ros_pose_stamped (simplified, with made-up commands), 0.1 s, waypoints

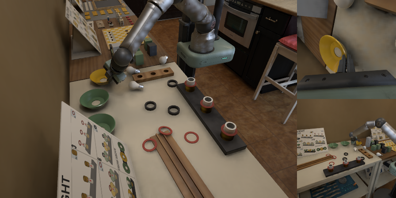R 203 -619 849, -51 -30 -80, 70 40 -59, 2. Base. Camera 1055 -657 1424, -73 21 -65, 30 95 -3
pose: {position: {x: 0.2025, y: -0.6190, z: 0.8486}, orientation: {x: -0.474, y: -0.823, z: 0.272, w: 0.156}}
gripper: {position: 0.0021}
base: {forward: 0.0000, left: 0.0000, turn_left: 0.000}

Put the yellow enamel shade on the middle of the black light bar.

pose: {position: {x: 0.2025, y: -0.6190, z: 0.8586}, orientation: {x: -0.474, y: -0.823, z: 0.272, w: 0.156}}
gripper: {position: 0.0003}
base: {forward: -0.0003, left: 0.0000, turn_left: 0.000}
